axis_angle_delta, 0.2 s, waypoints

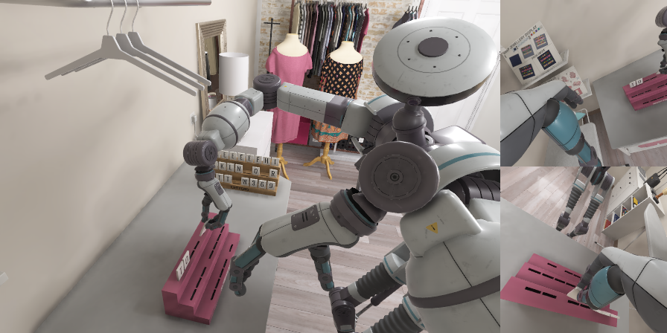R 657 -76 219, 38 1 -93, -85 40 -35, 1, tips 21 47 153, 30 67 155, 6 69 154. L 459 380 495, -1 0 -100, -100 1 1, 119, tips 21 14 152, 30 -130 154, 6 -130 154. Base. Camera 529 699 894, -1 -87 -50, -100 -2 5

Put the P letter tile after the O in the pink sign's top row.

right position: 1.9 4.6 -0.7; rotation: 0.07 -0.29 0.95 6.8; gripper: 0.0; thumb: 0.3 1.5 -0.5; index: -0.1 -1.2 -0.4; middle: 0.0 -0.6 -0.3
left position: 0.0 0.0 0.0; rotation: -0.94 -0.31 -0.11 0.2; thumb: 0.0 0.0 0.0
base: 0.0 0.0 0.0
